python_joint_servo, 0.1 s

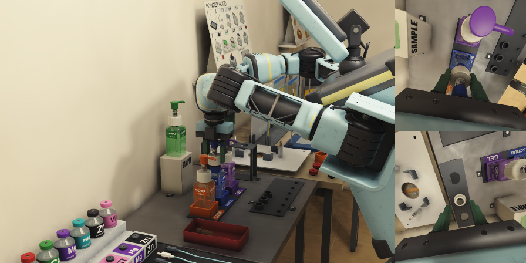R joints 132 45 -108 85 -78 84 -142, 573 -299 955, -1 1 -100, 1 100 1, 42. L joints 134 -3 -115 70 116 -73 156, 531 -55 934, 0 -1 -100, -100 -1 0, 43. Torso joints 404. Base. Camera -62 1424 1491, 39 -88 -28, -92 -40 -2
right.servo_j([2.296, 0.778, -1.885, 1.480, -1.369, 1.460, -2.475])
right.gripper.move(0.042)
left.servo_j([2.336, -0.054, -2.005, 1.227, 2.023, -1.267, 2.727])
left.gripper.move(0.043)
torso.move(0.404)
base.move(0.000, 0.000, 0.000)

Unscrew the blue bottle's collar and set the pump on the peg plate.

right.servo_j([2.296, 0.779, -1.885, 1.481, -1.369, 1.460, -2.474])
left.servo_j([2.368, -0.029, -1.959, 1.276, 2.019, -1.307, 2.613])
left.gripper.move(0.033)
